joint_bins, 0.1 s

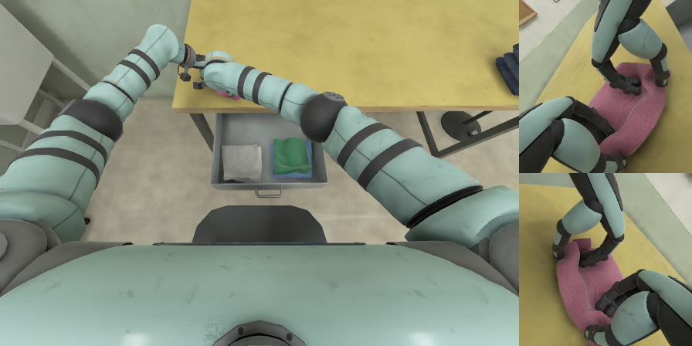R joints 79 -3 -62 42 46 -81 97, 611 100 816, 4 -1 -100, 99 -11 4, 20, tips 13 22 105, 18 55 106, 4 56 105. L joints 64 34 -42 49 101 -63 -25, 661 172 815, 2 -4 -100, -61 79 -4, 25, tips 13 -20 105, 18 -58 105, 4 -59 105. Torso joints 227. Base. Head 0 63. Camera 126 1 1323, 32 0 -95, 0 -100 0

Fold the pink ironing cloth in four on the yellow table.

129 127 128 125 128 130 127 36 127 129 128 128 127 128 128 128 128 128 127 128 126 128 128 127 52 128 128 128 128 129 128 128 130 128 128 128 128 128 128 128
